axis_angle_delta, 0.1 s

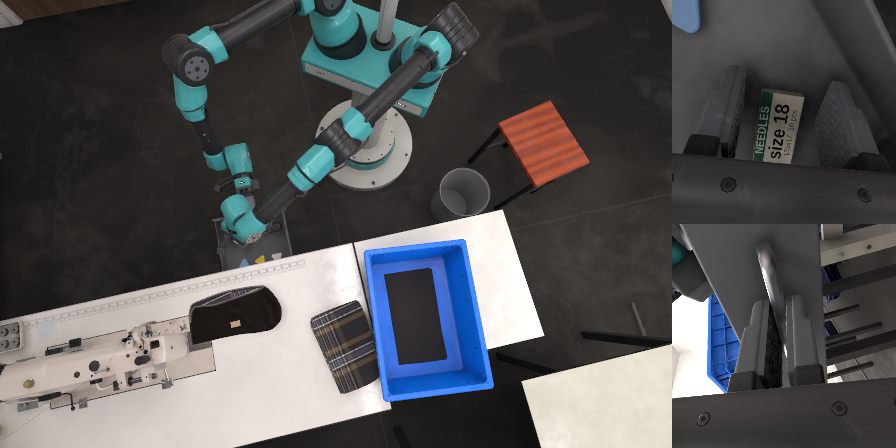R 687 -205 25, 79 57 -21, -17 -12 -98, 8. L 814 -196 19, 42 -7 -91, -16 -99 0, 50. Camera 882 216 1323, -20 -9 -98, -40 92 0

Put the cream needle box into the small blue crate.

right position: 0.0 -0.2 -0.1; rotation: -0.77 0.50 -0.39 0.2; gripper: 0.1
left position: 0.0 0.0 -0.1; rotation: -0.93 0.33 -0.17 0.1; gripper: 1.1
